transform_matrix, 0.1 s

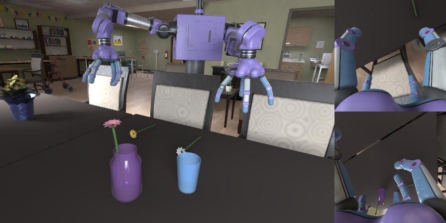R 511 -576 1012, 13 6 -99, 33 94 10, 152, tips 0 -141 158, 30 0 180, 0 30 180, -140 0 160. L 743 42 975, -5 6 -100, -38 -93 -4, 195, tips 0 110 179, 110 0 179, 0 -110 179, -110 0 179. Camera 1517 -376 1177, -95 10 -31, 10 99 2
right matrix: -0.936 0.329 0.127 0.511 0.338 0.940 0.056 -0.576 -0.101 0.095 -0.990 1.012; gripper: 0.152; thumb: 0.000 -0.141 0.158; index: 0.030 0.000 0.180; middle: 0.000 0.030 0.180; ring: -0.140 0.000 0.160
left matrix: 0.925 -0.377 -0.049 0.743 -0.373 -0.926 0.063 0.042 -0.069 -0.040 -0.997 0.975; gripper: 0.195; thumb: 0.000 0.110 0.179; index: 0.110 0.000 0.179; middle: 0.000 -0.110 0.179; ring: -0.110 0.000 0.179

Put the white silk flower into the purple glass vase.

right matrix: -0.933 0.252 0.258 0.538 0.286 0.953 0.101 -0.596 -0.221 0.168 -0.961 0.997; gripper: 0.149; thumb: 0.000 -0.142 0.157; index: 0.027 0.000 0.179; middle: 0.000 0.027 0.179
left matrix: 0.933 -0.346 -0.101 0.746 -0.337 -0.936 0.100 0.082 -0.129 -0.060 -0.990 0.969
